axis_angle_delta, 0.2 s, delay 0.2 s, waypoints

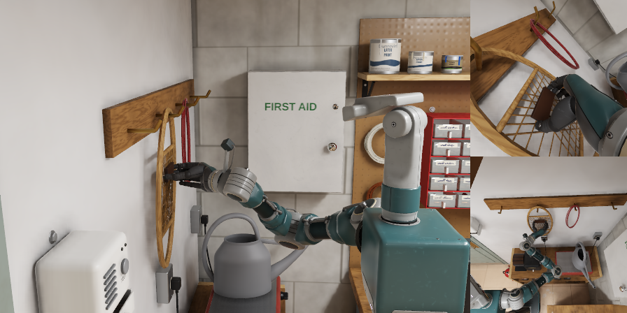R 592 -318 661, 100 0 -6, 0 -100 -2, 77, tips 15 1 124, 21 94 126, 4 93 125, -12 87 122, -27 92 108. Camera 296 968 997, 9 -97 -22, -100 -9 -1

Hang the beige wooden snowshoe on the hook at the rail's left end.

position: -0.2 -0.1 1.5; gripper: 6.0; thumb: 0.2 3.7 -0.3; index: -0.1 -2.1 0.0; middle: 0.0 -1.2 -0.1; ring: 0.0 0.1 0.0; little: 0.0 -0.3 0.1
